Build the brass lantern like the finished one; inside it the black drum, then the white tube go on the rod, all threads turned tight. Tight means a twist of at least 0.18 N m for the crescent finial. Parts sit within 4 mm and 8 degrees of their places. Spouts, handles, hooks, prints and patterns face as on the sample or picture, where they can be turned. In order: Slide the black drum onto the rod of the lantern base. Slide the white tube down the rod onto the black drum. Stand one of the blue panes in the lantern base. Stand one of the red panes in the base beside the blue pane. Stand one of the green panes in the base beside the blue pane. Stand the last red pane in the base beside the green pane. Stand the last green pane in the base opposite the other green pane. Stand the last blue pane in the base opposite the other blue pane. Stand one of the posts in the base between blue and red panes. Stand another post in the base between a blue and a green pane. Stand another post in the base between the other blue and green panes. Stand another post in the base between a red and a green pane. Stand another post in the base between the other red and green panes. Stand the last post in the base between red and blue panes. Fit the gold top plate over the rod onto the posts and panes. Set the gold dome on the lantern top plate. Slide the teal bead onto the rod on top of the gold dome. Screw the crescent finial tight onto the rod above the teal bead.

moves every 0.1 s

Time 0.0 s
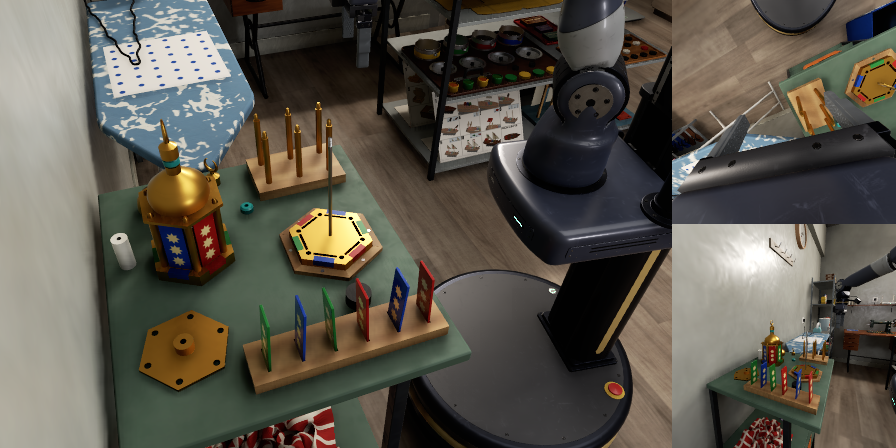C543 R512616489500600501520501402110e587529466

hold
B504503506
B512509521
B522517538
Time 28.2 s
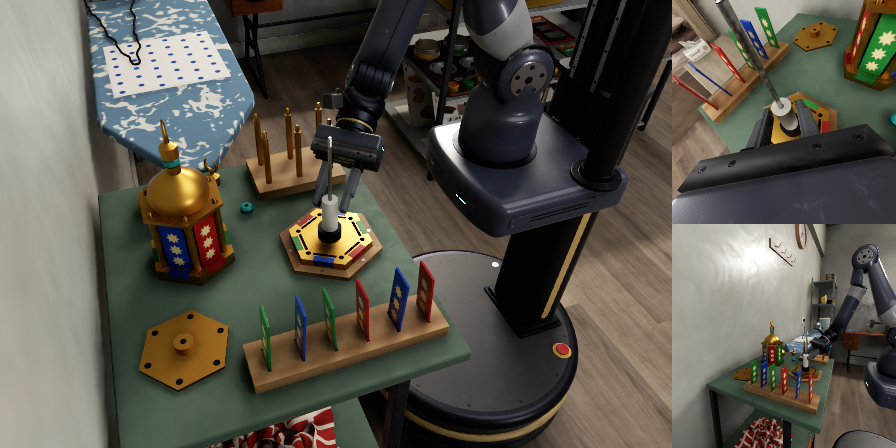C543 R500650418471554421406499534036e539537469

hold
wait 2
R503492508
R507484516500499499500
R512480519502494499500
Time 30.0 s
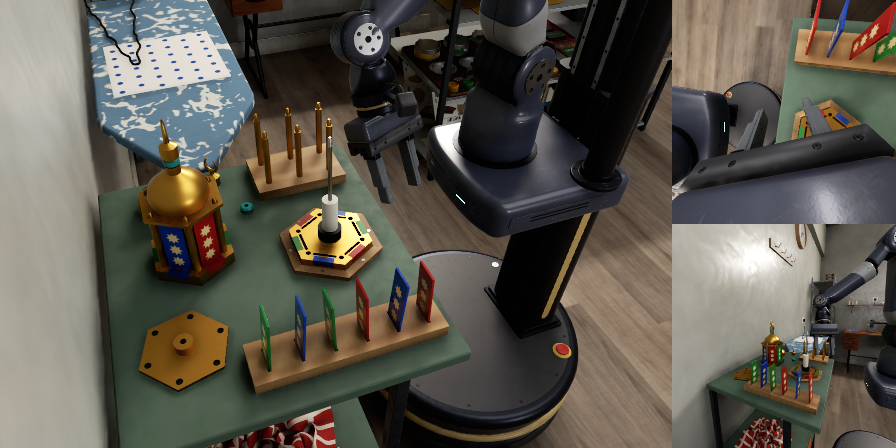C543 R528637412529592473432500426052e563529465

R502496472508471512500
R500496472506471513500
R499497472505470513500
R498497472504470514500
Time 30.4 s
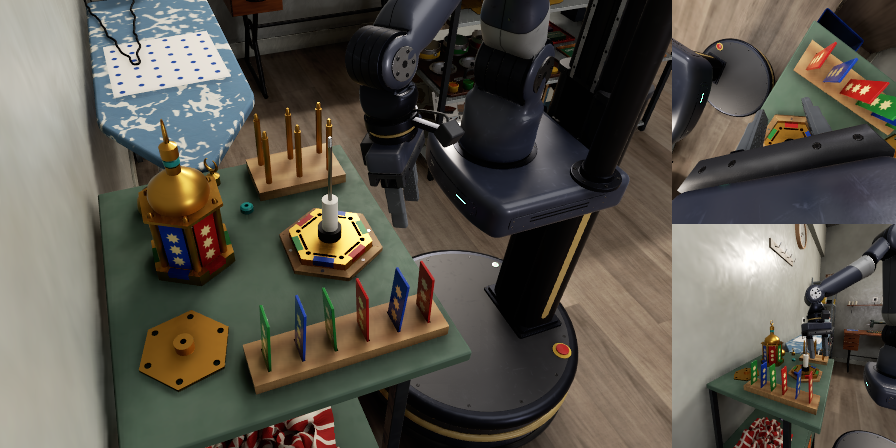C543 R528636399518598494471500404052e562531456

R497497472502471515500
R497497472500471515500
R498498471499472514500
R498500470498475512500
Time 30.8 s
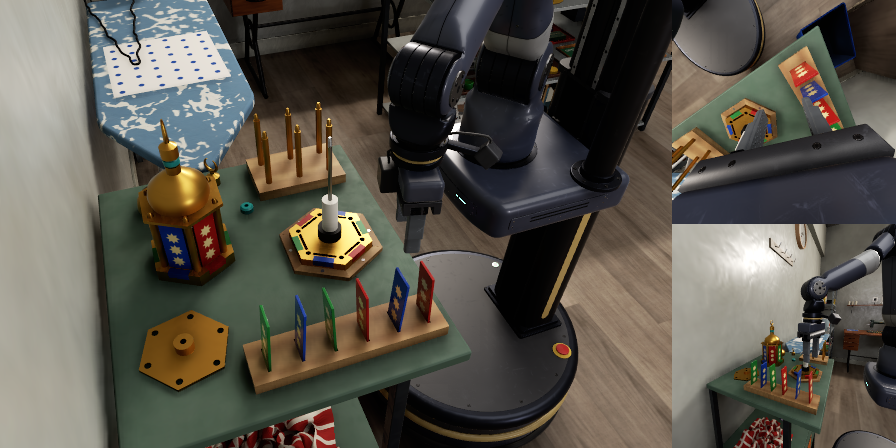C543 R527635386497600500514500401052e565532449

R498503470497480510500
R498508476497488506500
R498512484499494503500
R499510493
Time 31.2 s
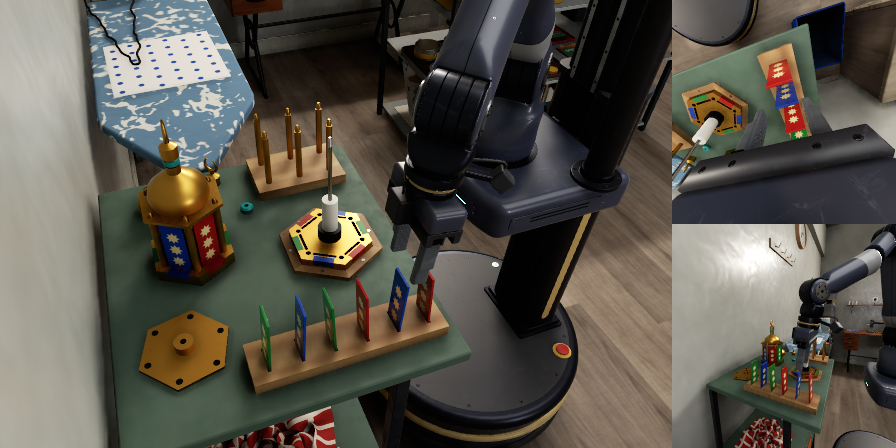C543 R526638375488599496534500406052e564535442

R500505499
R500501502
hold
hold
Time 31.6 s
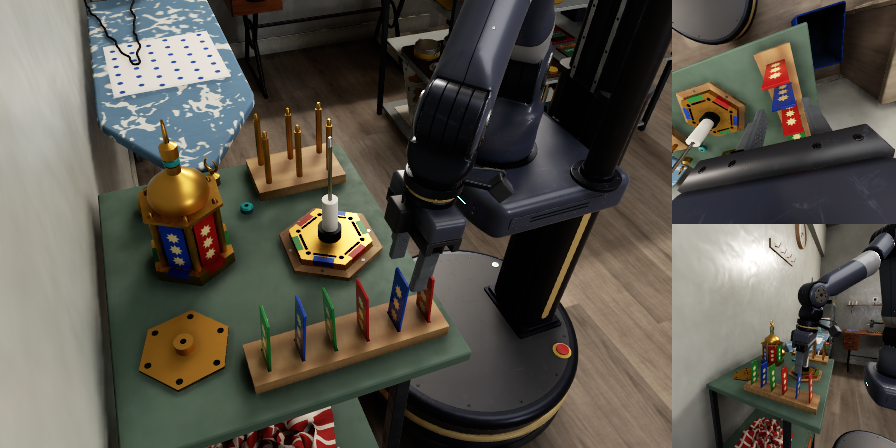C543 R526640375488599496535500406052e564536441

hold
R500508501
R500516501
R500517502
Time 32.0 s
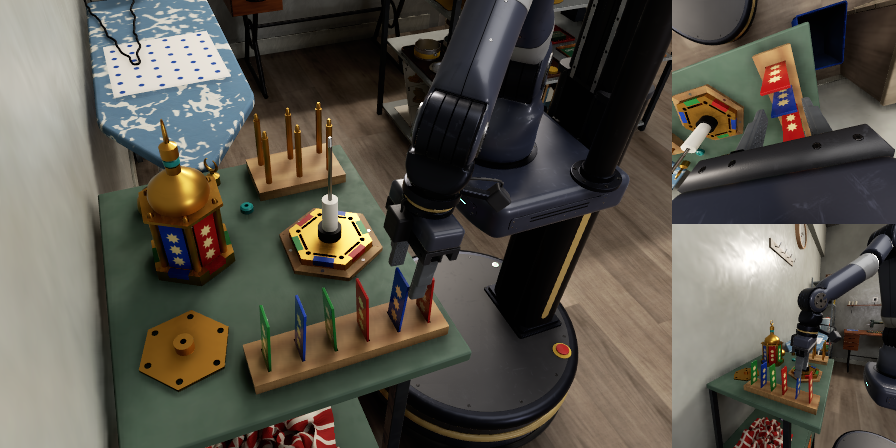C543 R526644375488599496535500406052e563537440

R500512502
R500507502
hold
hold
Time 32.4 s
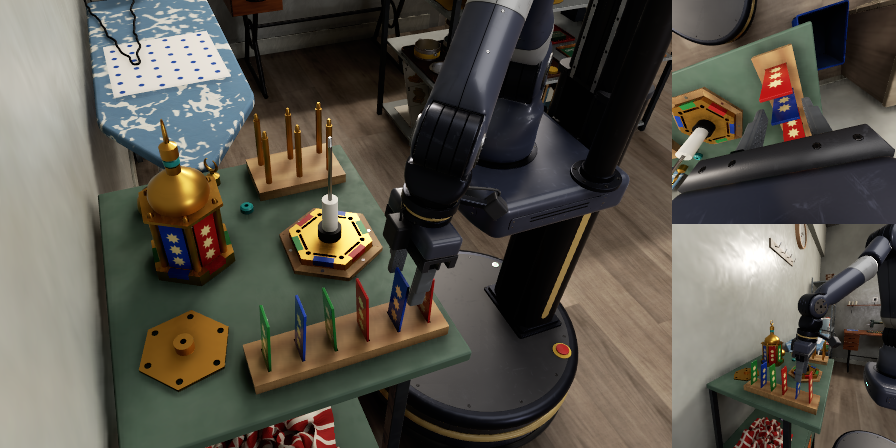C543 R526647375488599496535500406052e562537438

R500499501500501499460
R500499501500501499460
R500499501499500500460
R500499501499500500460
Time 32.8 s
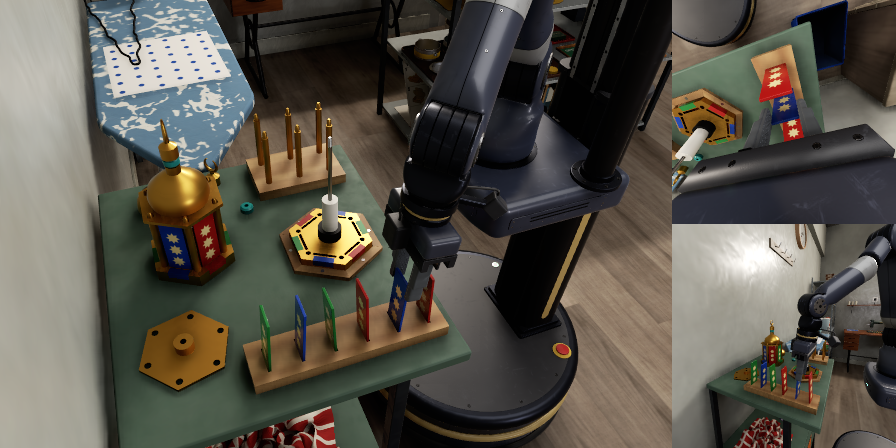C543 R526647375488599495534500406037e562537438

R500499501500500500490
R500499501500500500490
R501499501500500500490
hold
R500500501
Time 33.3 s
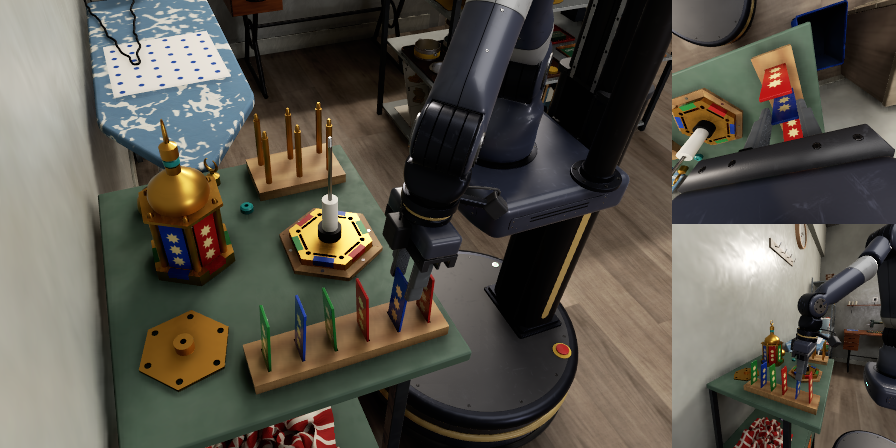C543 R526647375488599496534500406037e562537438

hold
hold
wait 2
R500491501
R501483503
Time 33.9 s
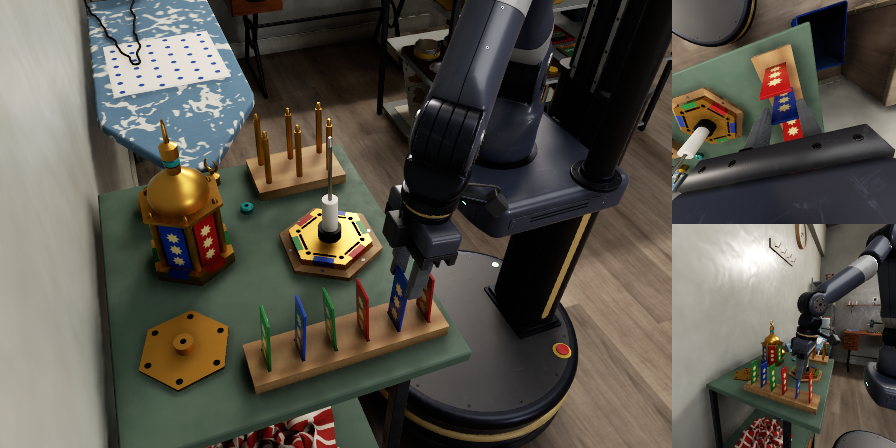C543 R526644375488599496534500406037e562537439

R500479512500498500500
R498480522500495500500
R496483534500488500500
R495486543501482499500
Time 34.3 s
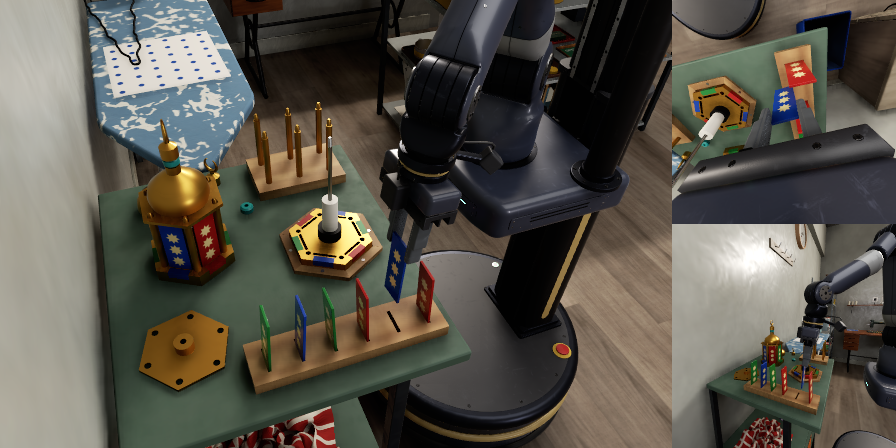C543 R525637386489599494546500411037e565532449

R493489549501477499500
R492492552501475499500
R489493553501474499500
R487493551502474499500
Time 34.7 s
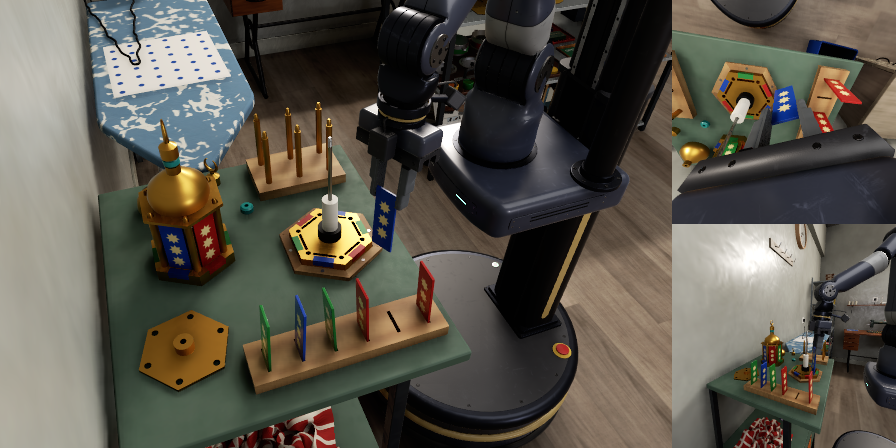C543 R521634408494599492575499434037e570528464

R483493548502474500500
R478494545502474500500
R473495539502476500500
R469498531502478500500
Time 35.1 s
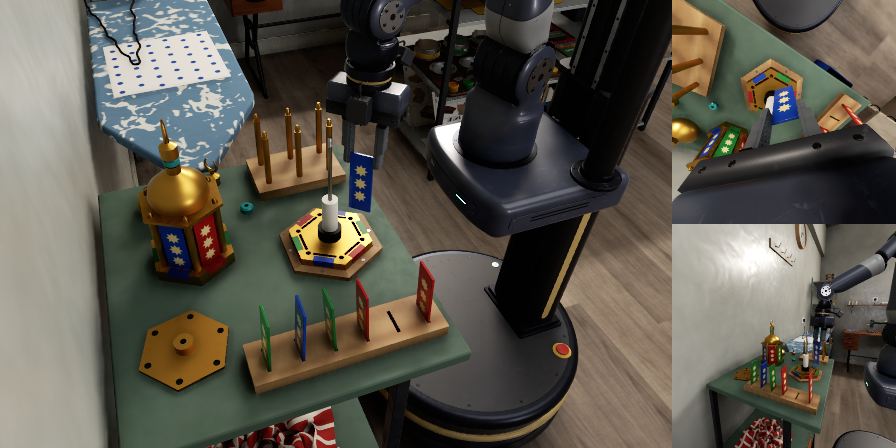C543 R512631426497600493594500465037e571527471

R471506523501482500500
R477514517501487500500
R485521510501492501500
R492523505
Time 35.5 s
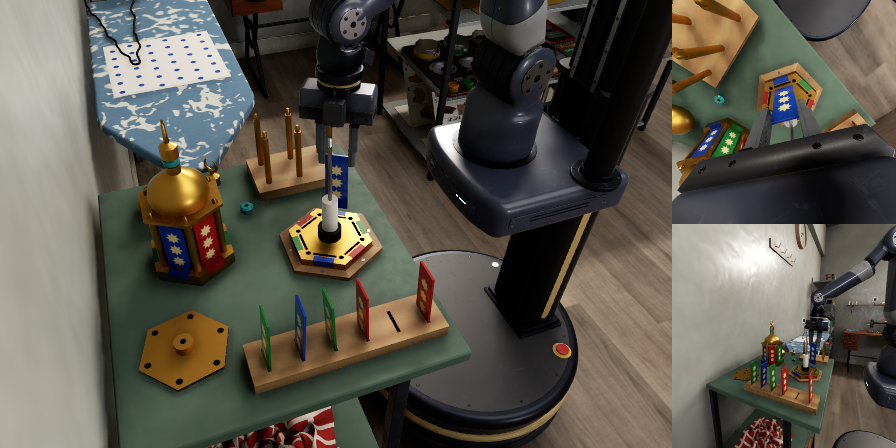C543 R503638432499600493598500482037e564528468

R497517502500499500500
R500507501
R501502501
hold
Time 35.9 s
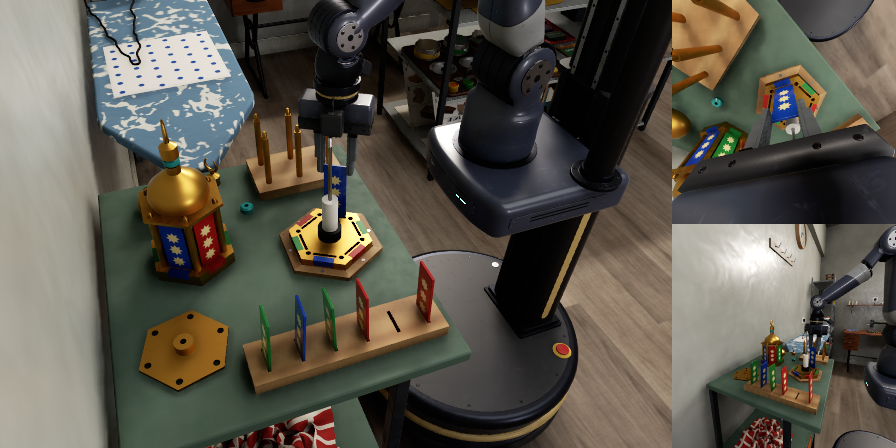C543 R503642432499600493598500482037e560529467

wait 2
R500499500
R500498500500499500500
hold
R500501501
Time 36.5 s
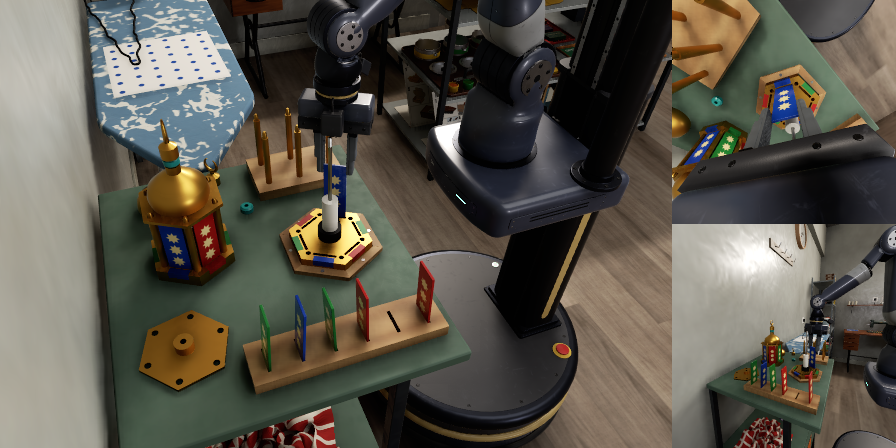C543 R503641432499600493599500483037e561529467

R500504501
R500505501
R500505501
R501505501
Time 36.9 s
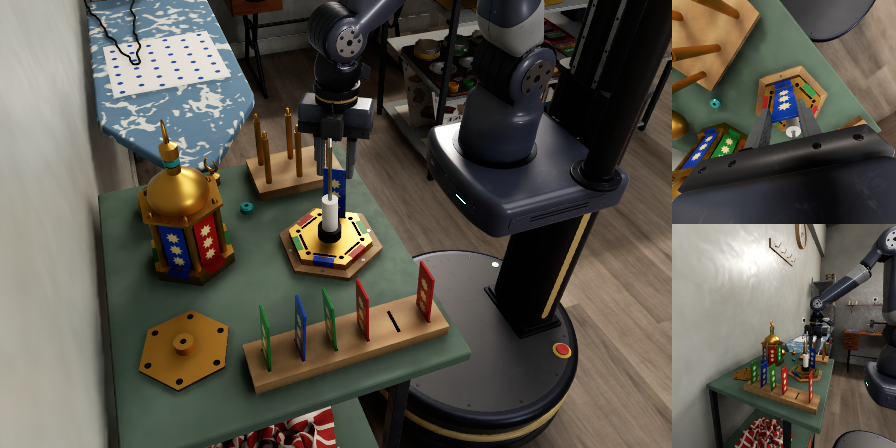C543 R503644432499600493599500483037e559530466

R501504500
R500504500501500500500
R500503501
R500502501
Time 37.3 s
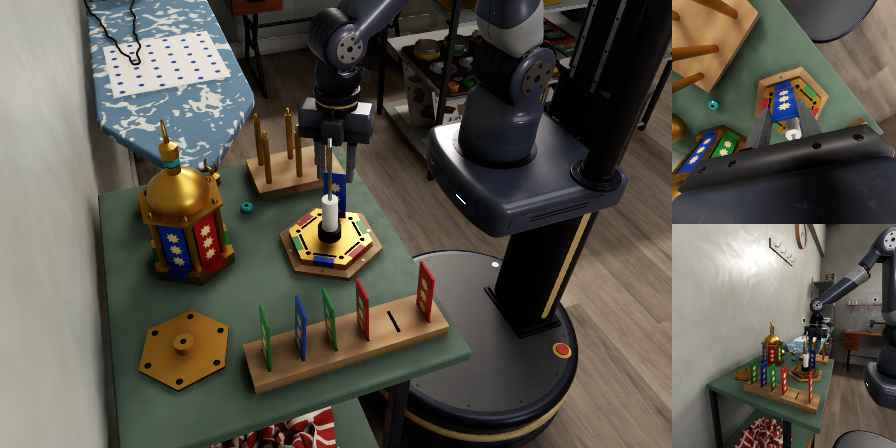C543 R503645432499600494599500483037e558530465

hold
hold
R500500501500500500510
R500500501500500500509
hold
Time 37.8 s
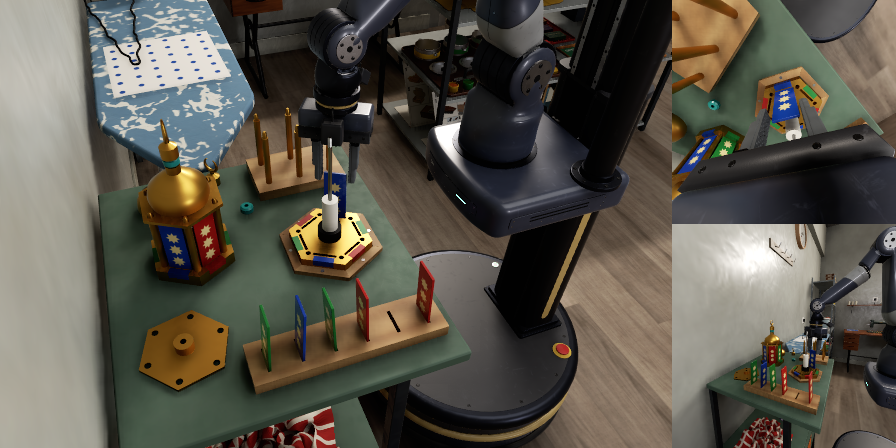C543 R503645432499600494599500483046e558530465

hold
hold
hold
hold
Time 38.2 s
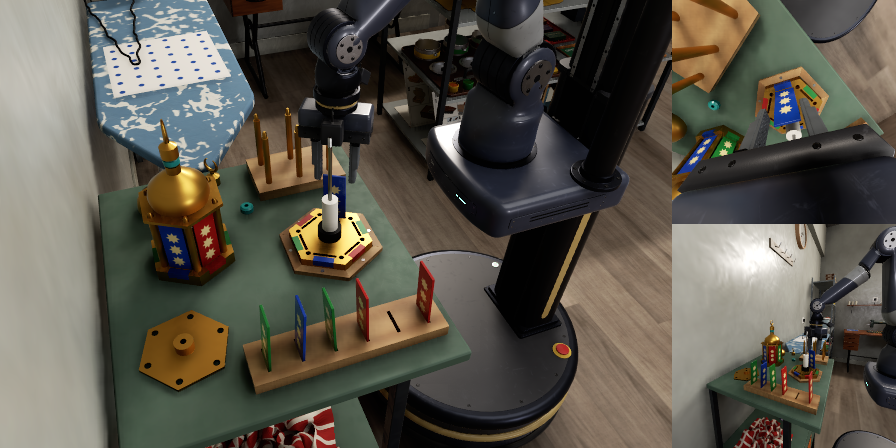C543 R503645432499600494599500483046e558530465

R501489500
R502479499
R508477496500502501500
R516481491500504500506
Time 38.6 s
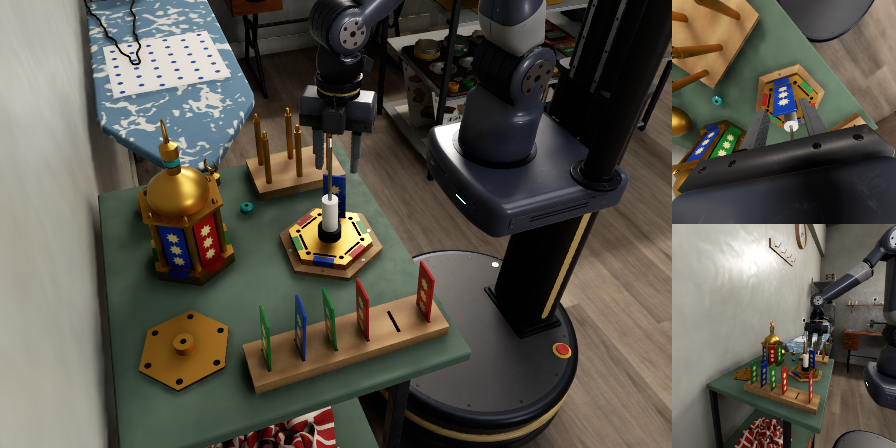C543 R504639431498600494598501482046e563529468

R526487484501509500500
R532492479502515499500
R531496477502517499500
R527498475502517499500
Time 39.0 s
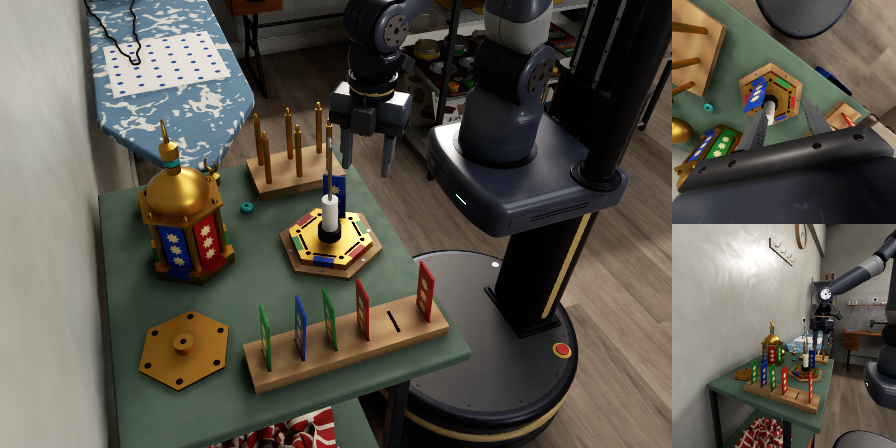C543 R516635423498600497593501464052e570527469

R520499472502518498500
R512499467502518498500
R504498462502519498500
R498498457502521498500
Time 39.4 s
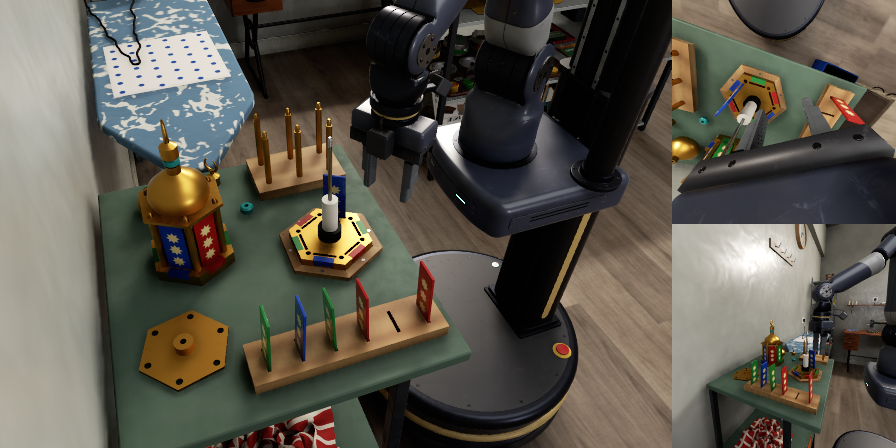C543 R522634408499600501580501440052e567529462

R492499454502523498500
R488499453501524497500
R484499452501525497500
R483500453501524497500
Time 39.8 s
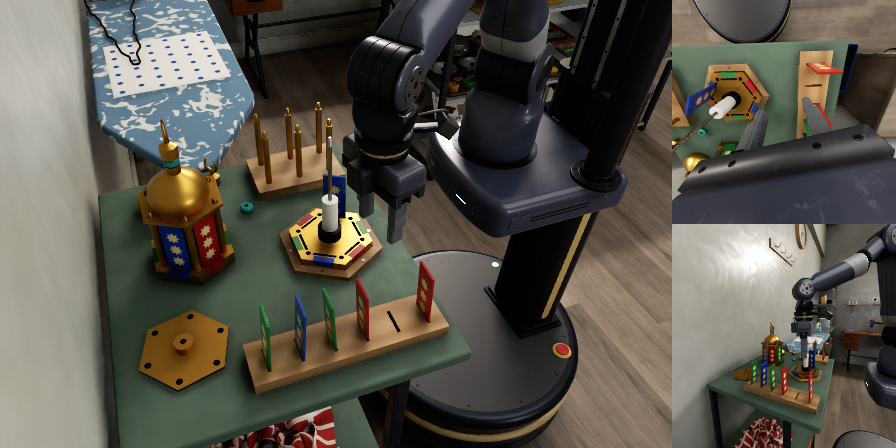C543 R517634388504600503554501416052e558535446

R484503456501520498500
R486506463500514498500
R490510474500508499500
R494513485
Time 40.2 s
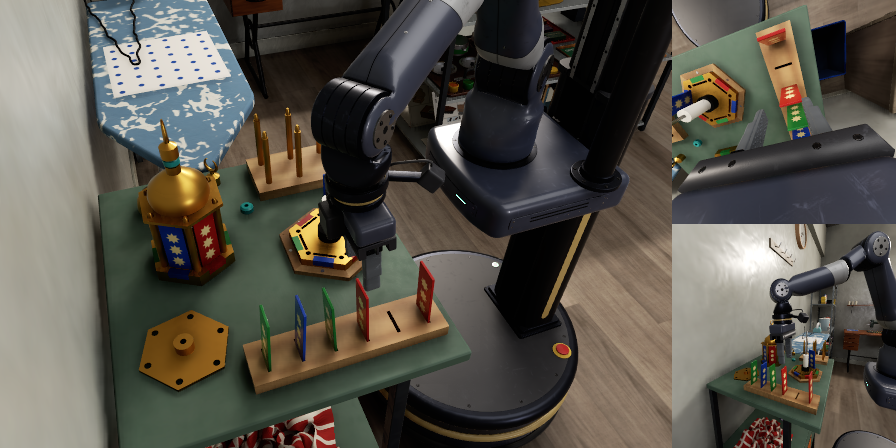C543 R511636371507600504534501406052e550544433

R498510493
R499505499499500500500
R500501501
hold
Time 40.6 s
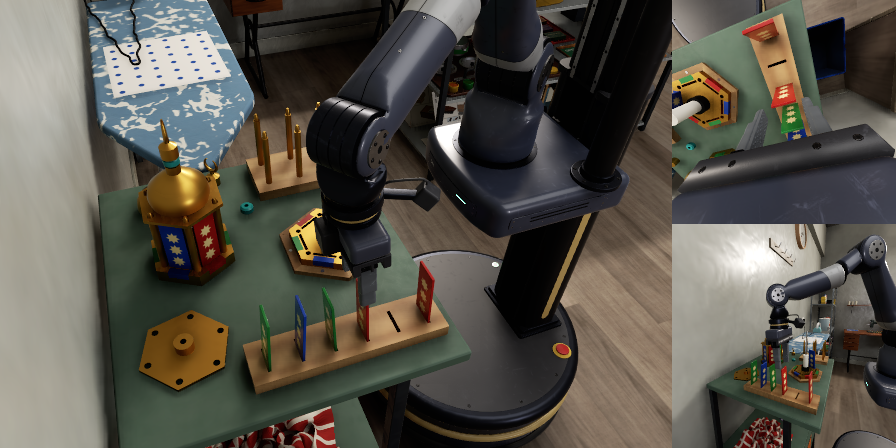C543 R510640369507600503534501406052e549546431

hold
hold
R500507501
R500515501
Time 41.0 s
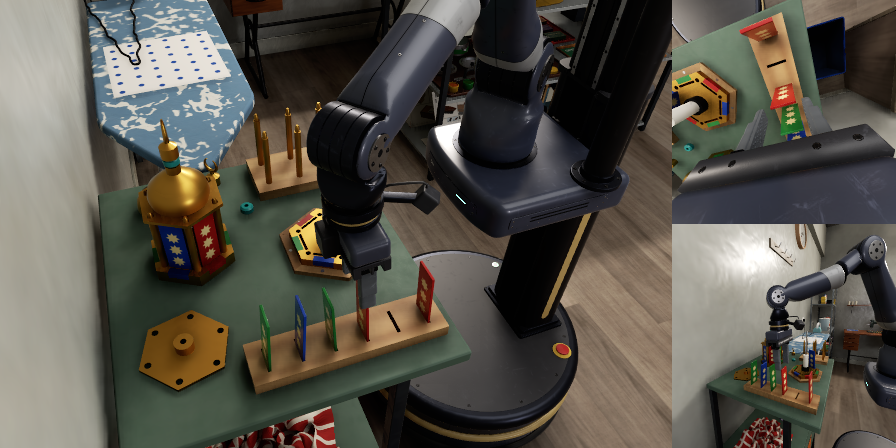C543 R510642369507600503534501406052e549546431

R501517502
R501513502
R501506502
R500502501
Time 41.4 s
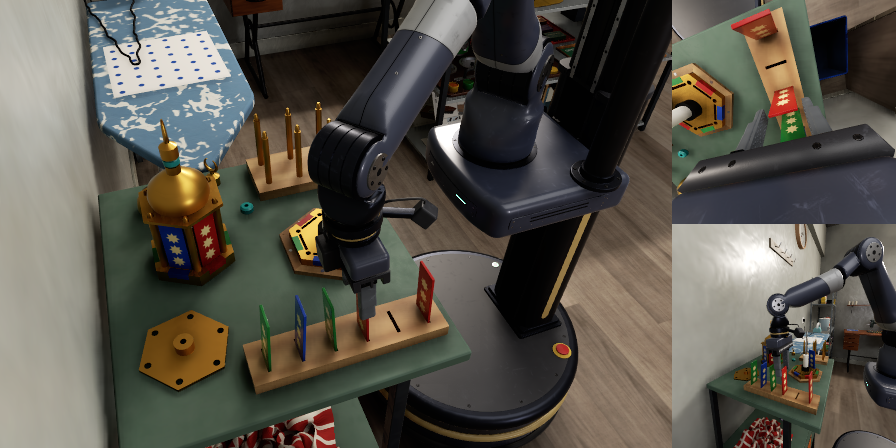C543 R510647370507600503534501406052e548548429

hold
R500499501500500501460
R500498501500500500460
R501499501500500500460
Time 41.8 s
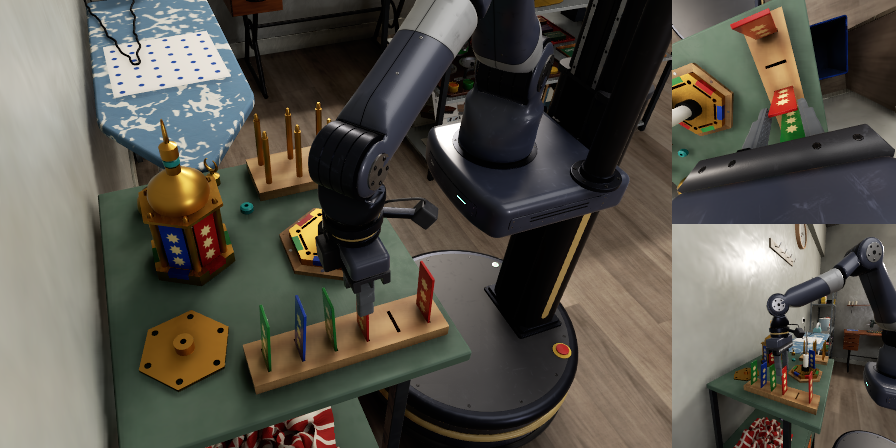C543 R510647369507600503534501406038e548548429

R500500501500500500460
hold
hold
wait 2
R500491501
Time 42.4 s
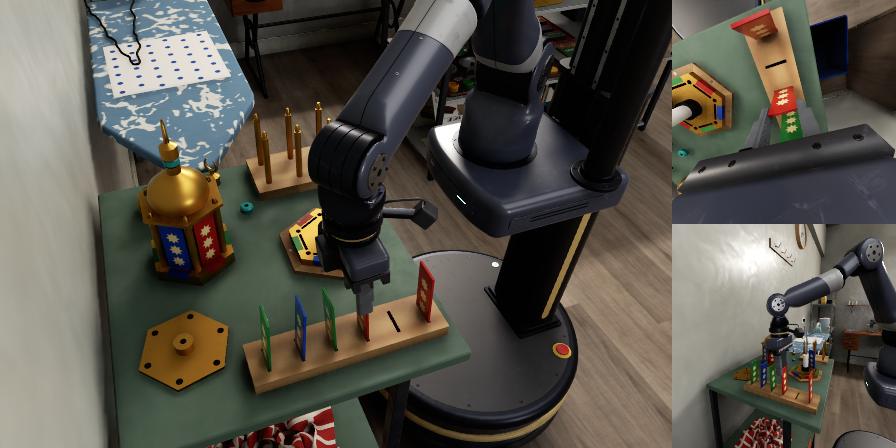C543 R510647369507600504534501406037e548548429

R499483503499501500500
R494478510499503500500
R487480519500505501500
R480483529500512501500
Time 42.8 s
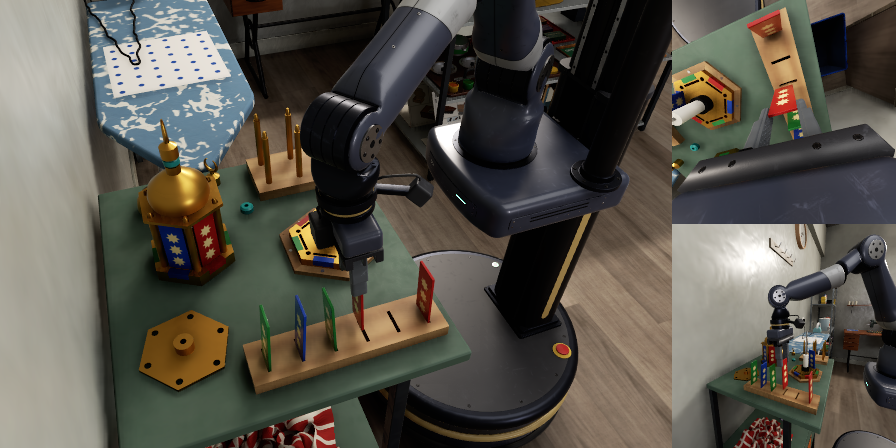C543 R507639373507600503530500405037e549545433

R476486537500519501500
R473489543500523501500
R473491545500525501500
R474492546500526501500
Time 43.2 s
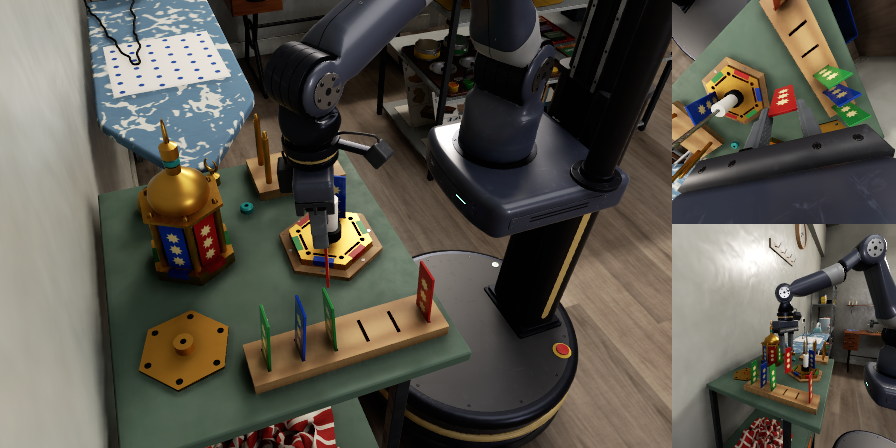C543 R496634391506600500497500400037e547540444

R477493547500526501500
R482493548501525501500
R488493547501524501500
R496495544501522502500
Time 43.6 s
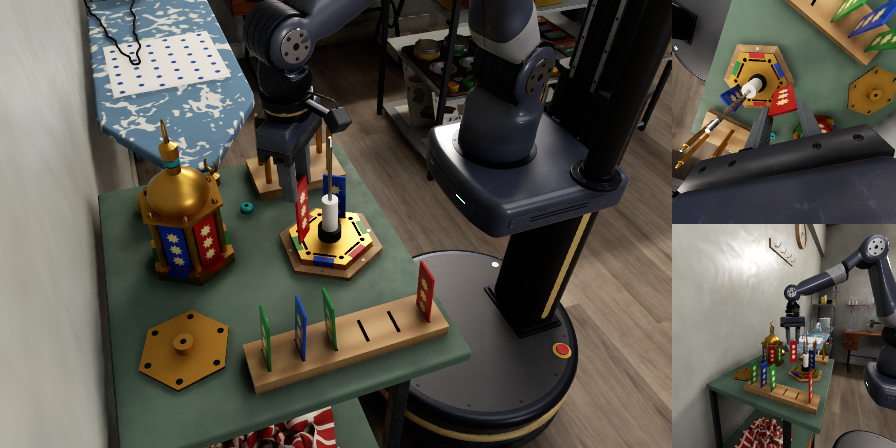C543 R488632410504600498461500408037e548536455

R503497542501520502500
R507505535501517501500
R506514527500513500500
R504521517500508500500
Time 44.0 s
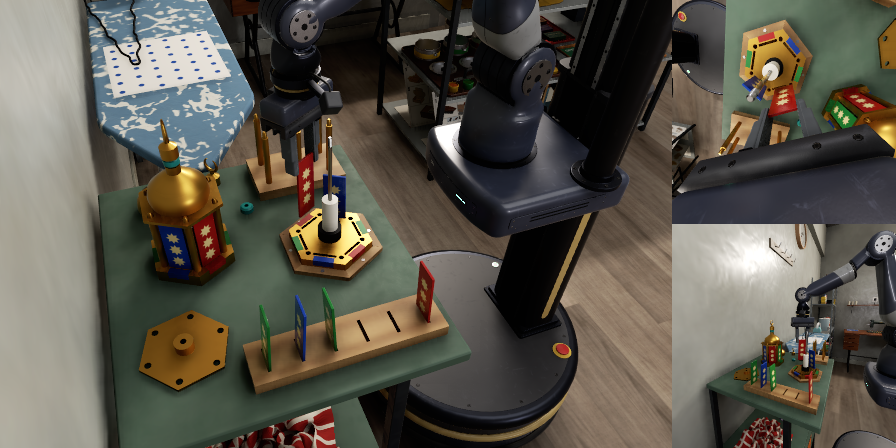C543 R490634425502600498439500421037e552532462

R502523509
R501517504
R500507501500500500500
R501502501
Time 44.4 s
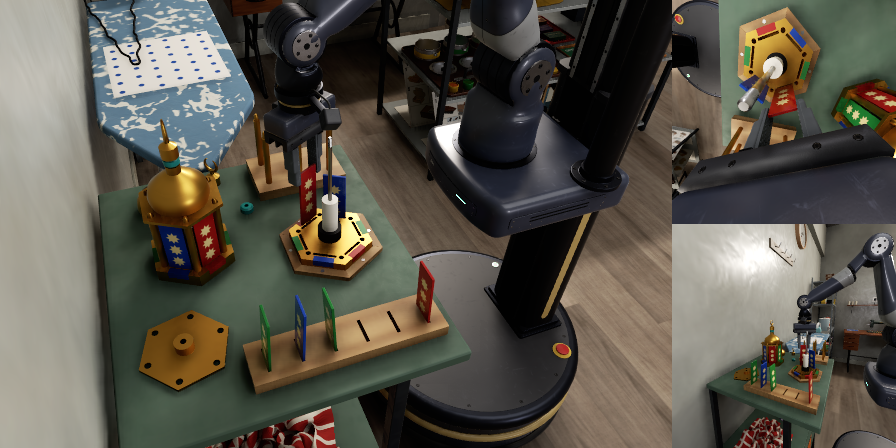C543 R490641428502600498436500423037e550533461

hold
hold
hold
R500500500500501500500
R500501500
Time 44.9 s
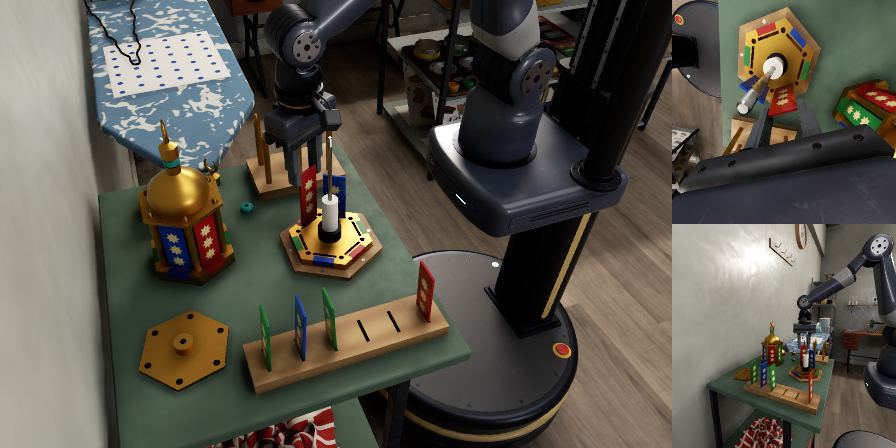C543 R490641428502600498436500423037e549534461

R500503500501501501500
R500504500
R501504501
R501504501
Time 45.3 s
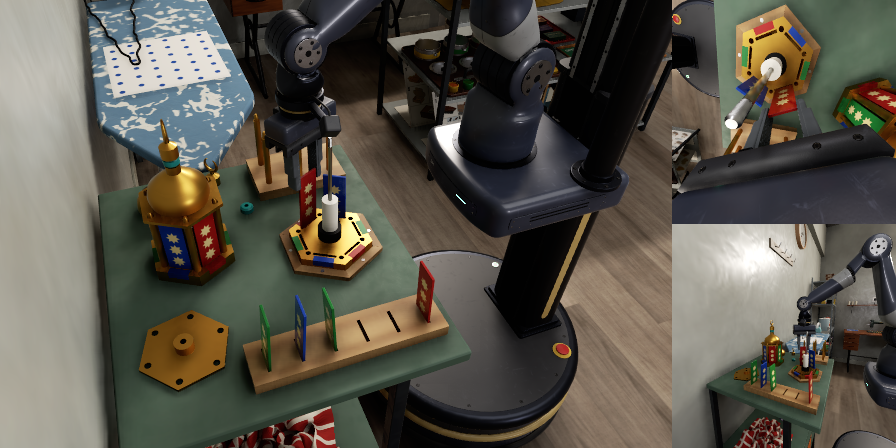C543 R490643427502600499435500424037e549534460

R500504501
R500504500
R500504501
R500504501
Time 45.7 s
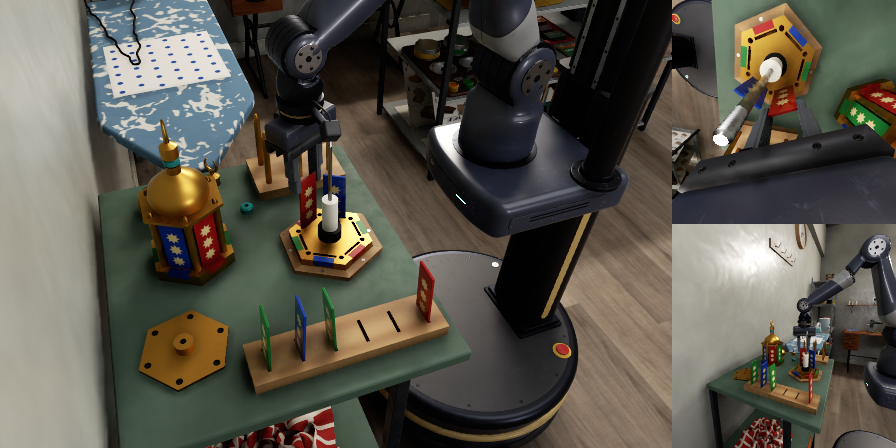C543 R490645427502600499435500424037e548534460

R500503501
hold
hold
hold
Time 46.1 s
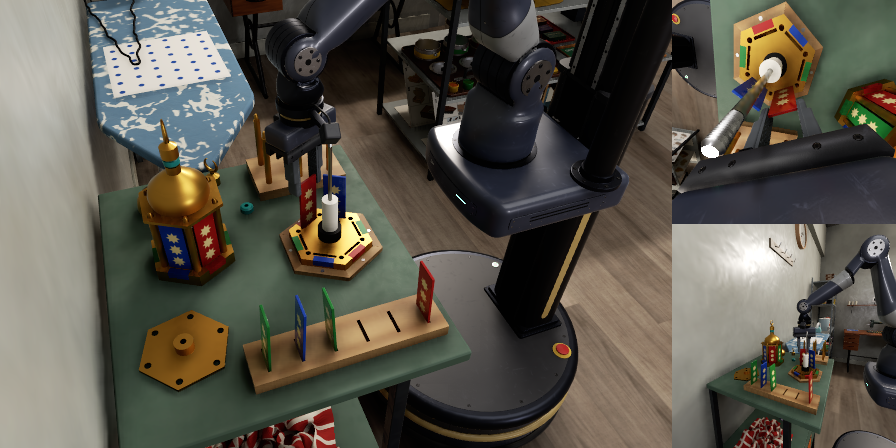C543 R490646428502600499435500424037e547535460

R500500501500500500510
R500500501500500500509
hold
hold
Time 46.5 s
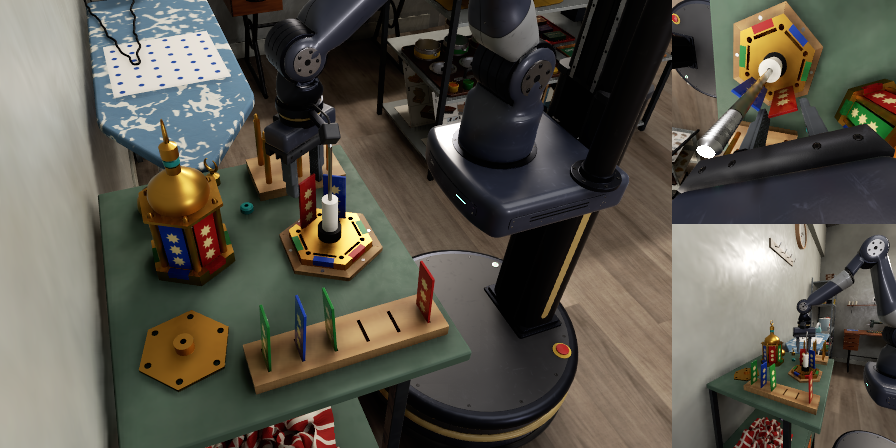C543 R490646428502600499435500424046e547535459

hold
hold
R501490500
R501480499
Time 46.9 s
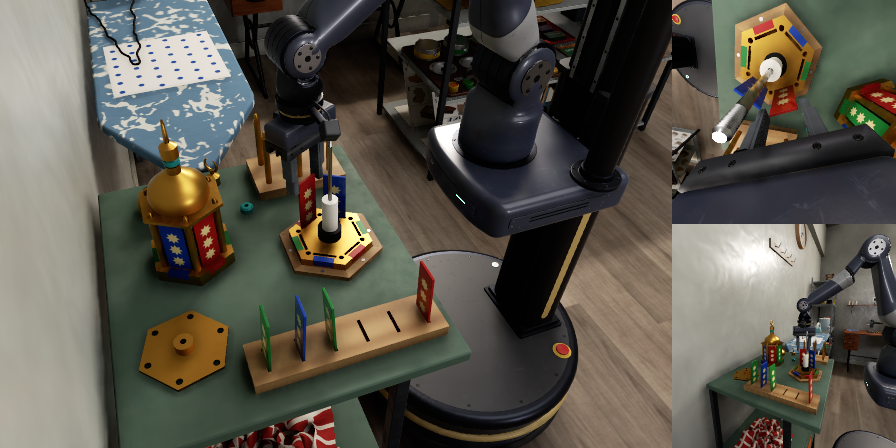C543 R490643427502600499435501424046e548534460

R498476493500499500500
R494479485500496500506
R491486475500489501500
R489492467500483501500
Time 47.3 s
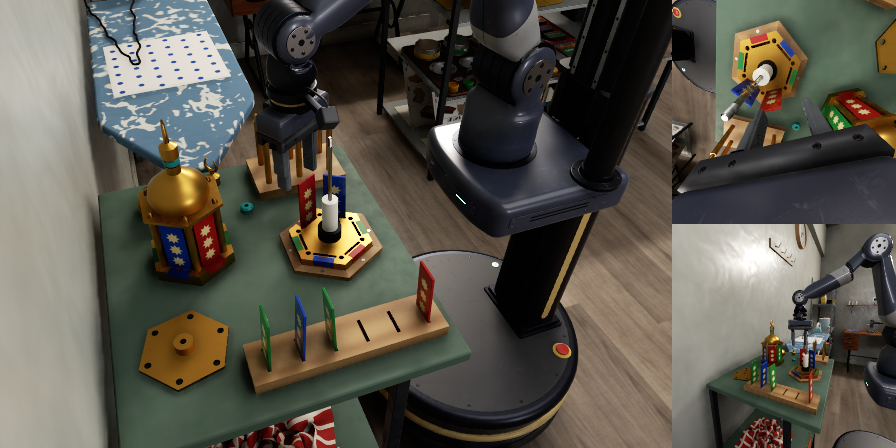C543 R487636419501600499444500417052e549534459

R492495462500480501500
R497497459500478501500
R505497456500476501500
R511497454500474501500
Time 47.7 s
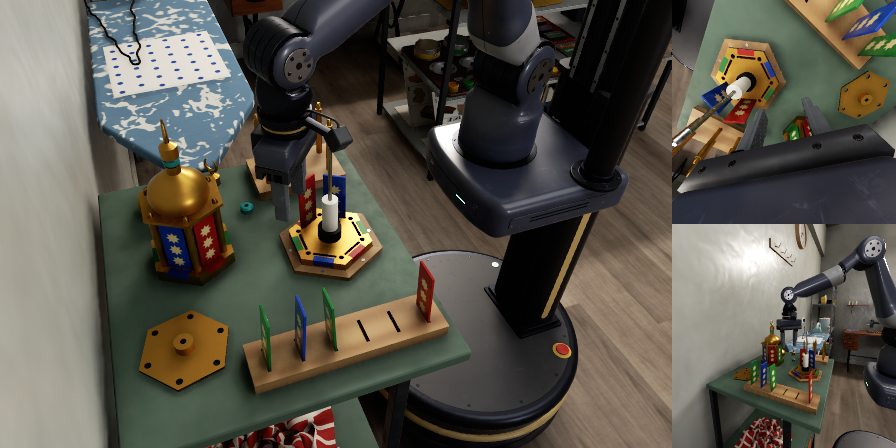C543 R487634401500600500475500403052e546538450

R516497453500473501500
R518498454500473501500
R520498456500474501500
R520499457499475501500
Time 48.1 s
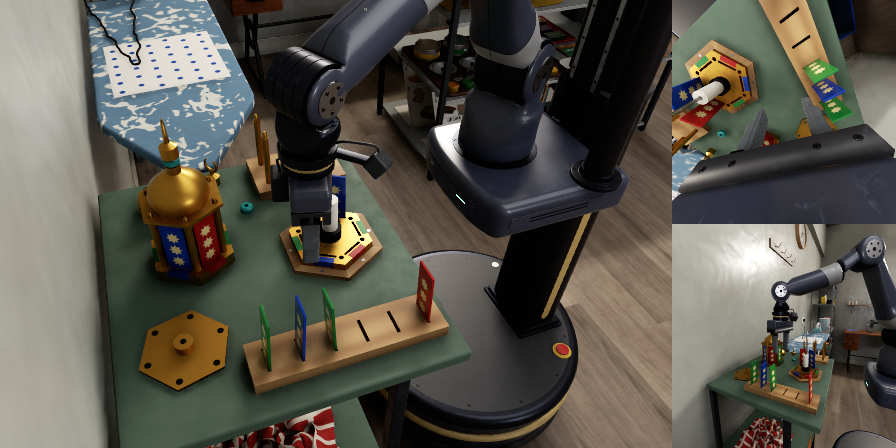C543 R495634380498600501515501401052e547542440

R519502461499479501500
R516506467499485501500
R512510477499492501500
R507512487499497500500
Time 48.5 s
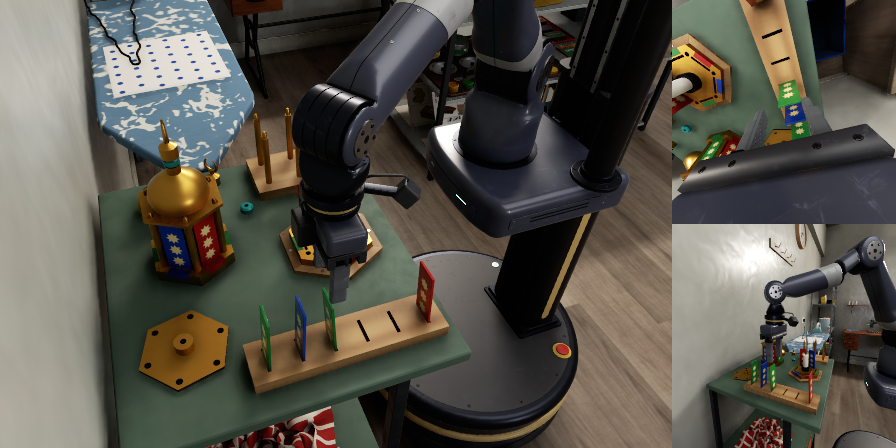C543 R501637367497600500534501406052e548546432

R504509494
R501505499
R500501501500500500500
R500500502
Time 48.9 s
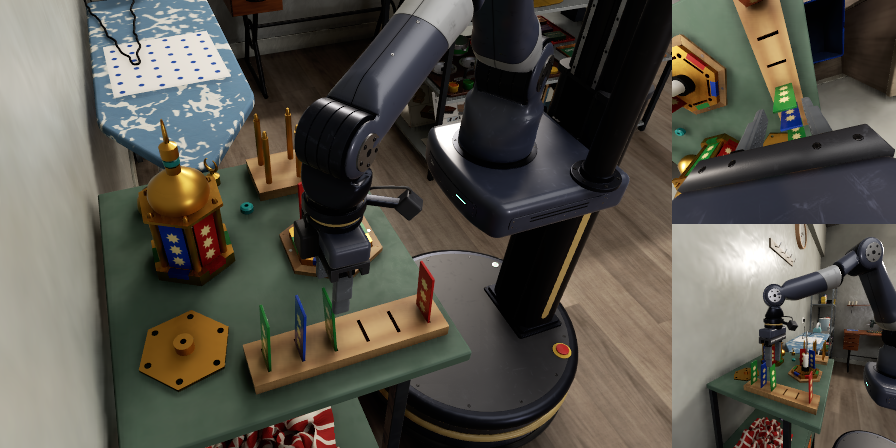C543 R501640366497600500534501406052e548548430

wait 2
R500499501
hold
R500501501
R500507501
R500514501
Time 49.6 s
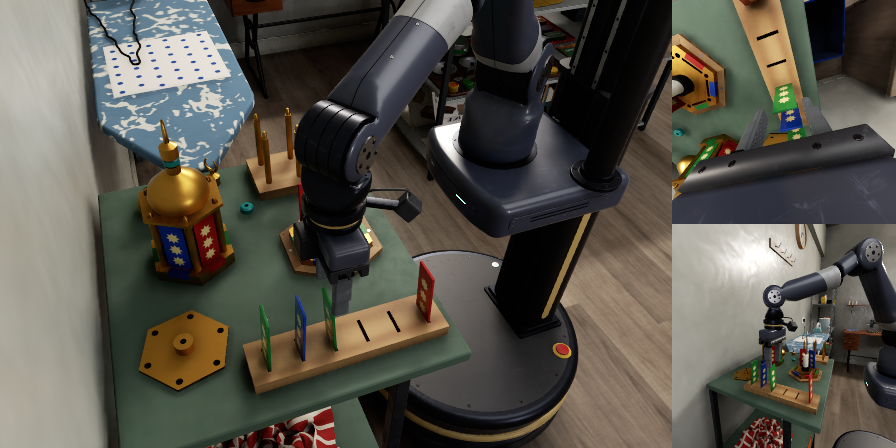C543 R501641366497600500534501406052e547548429

R501516502
R501513502
R500506501
R500501501
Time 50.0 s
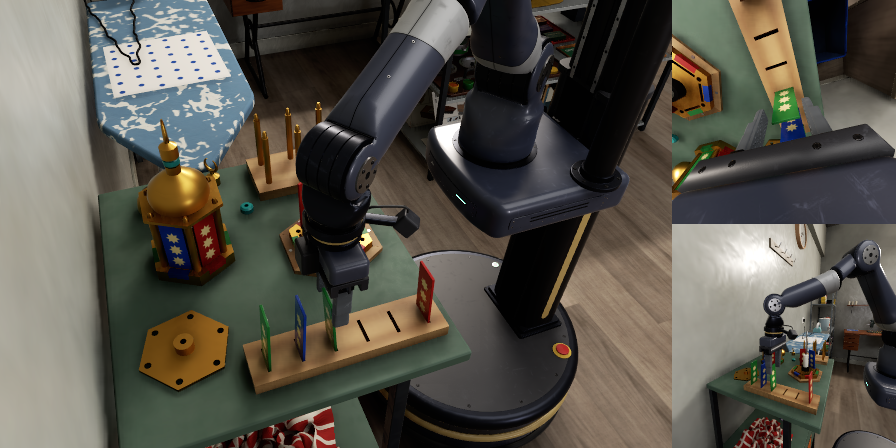C543 R501647366497600500534501406052e546550428

hold
R501499501500499500460
R500499501500499500460
R500499501500500500460
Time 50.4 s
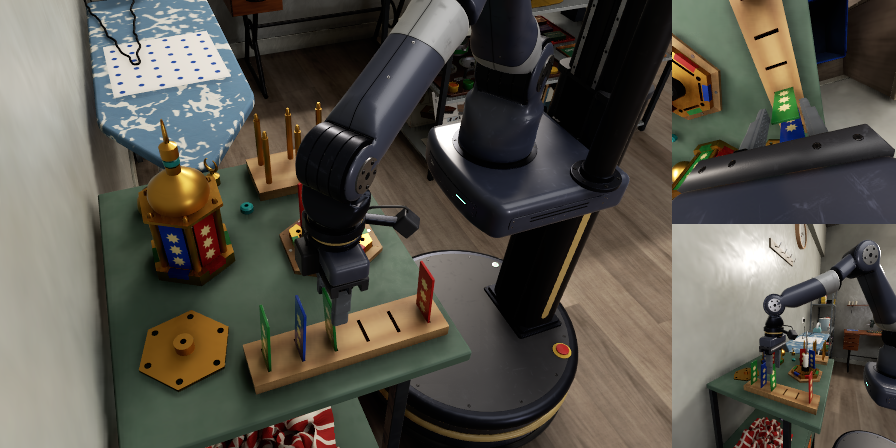C543 R501647366497600500535501406041e546550428

R500499501499500500460
hold
hold
hold
hold
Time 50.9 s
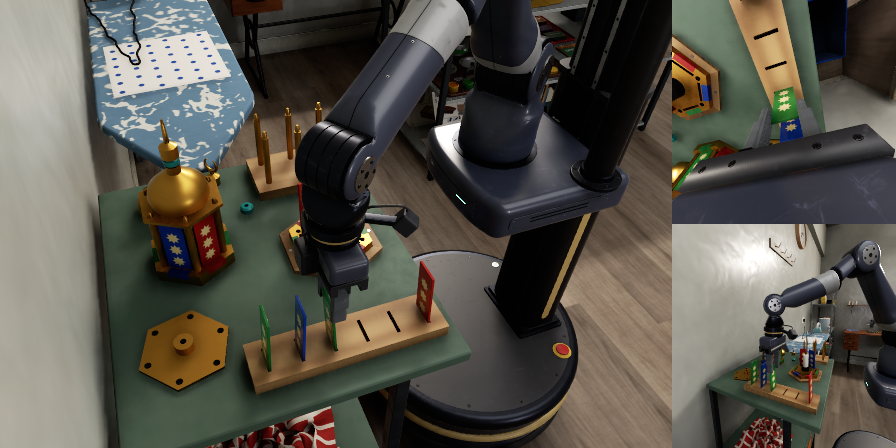C543 R501647366497600499535500406037e546550428

R500491501
R500483503
R502478512
R504480523
